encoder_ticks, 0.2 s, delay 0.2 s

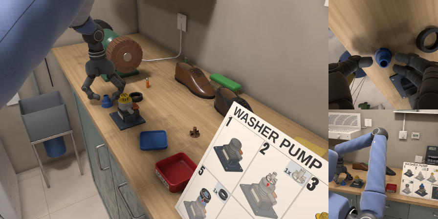R joints 131 -3 -112 101 -60 34 -134, 625 222 30, 3 -2 -100, 85 -52 4, 45, tips 0 -34 158, 15 33 160, -15 33 160. Torso joints 471. Base. Camera 385 -710 559, 40 74 -53, 87 -49 -2
3543,2019,770,3200,1370,2439,529,45,0,-34,158,15,33,160,-15,33,160,471,0,0,2048

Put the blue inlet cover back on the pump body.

3528,2017,766,3209,1377,2417,538,45,0,-34,158,15,33,160,-15,33,160,471,0,0,2048
